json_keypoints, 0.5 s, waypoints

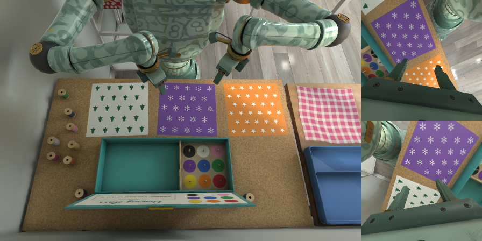R 360 -65 159, -4 12 -99, 79 61 4, 70. L 343 175 203, -5 -12 -99, -77 64 -4, 70. Base. Camera 775 1 842, -37 3 -93, 1 100 3
{"right": {"points": [365.1, -79.0, 278.2, 324.8, -92.4, 157.3, 395.8, -37.0, 161.0]}, "left": {"points": [348.5, 189.8, 322.0, 308.2, 204.0, 201.2, 377.3, 146.3, 204.9]}, "base": [0.0, 0.0, 0.000]}

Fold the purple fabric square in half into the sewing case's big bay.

{"right": {"points": [371.8, -75.4, 234.3, 331.4, -67.5, 114.7, 407.5, -42.5, 117.5]}, "left": {"points": [365.4, 191.7, 257.1, 324.0, 184.5, 137.8, 399.1, 156.6, 140.3]}, "base": [0.0, -0.1, 0.000]}
